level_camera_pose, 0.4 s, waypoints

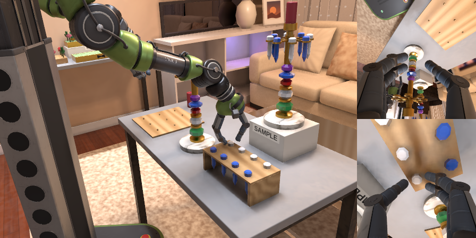R 141 441 866, 2 100 0, -99 2 -14, 30, tips 0 -24 146, 12 23 146, -12 23 146. L -152 269 1127, 31 94 -14, 43 0 90, 31, tips 0 25 145, 12 -24 147, -12 -24 147. Base. Camera 538, -3 39 92, 100 7 0
R535610466502600500401502486030t500500500i500500500m500500500 L462567532531594486543500590031t500500500i500500500m500500500 B500500500

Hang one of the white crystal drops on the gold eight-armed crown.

R536613466502600500401502486030 B501501500
